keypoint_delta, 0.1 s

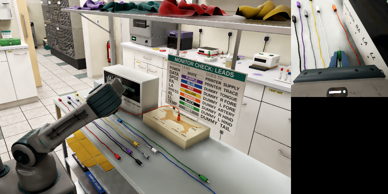R -211 551 1131, -26 82 51, 89 0 45, 12. Base. Camera 1437, 0 40 92, 100 -1 0

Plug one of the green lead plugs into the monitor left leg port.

R491498494531500518513500501 B500500500
